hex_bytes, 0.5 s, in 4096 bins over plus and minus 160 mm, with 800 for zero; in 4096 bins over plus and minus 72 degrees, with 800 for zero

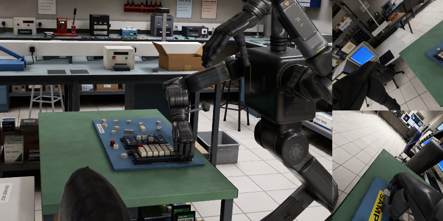R 96 575 1537, 0 100 0, 21 0 -98, 12, tips 17 28 107, 17 66 108, 6 43 74, -10 40 66, -21 39 59. L 167 177 1222, 0 100 0, 96 0 27, 96, tips 15 12 123, 21 -106 124, 4 -106 125, -13 -107 122, -28 -104 102. Base. Camera 589, 1 25 97, 100 -4 0

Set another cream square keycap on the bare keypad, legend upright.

800800800800800800F998008437FF81578C805800800800800800800800800800800800800800800800000800800800800800800800800800800800800800800800800800800
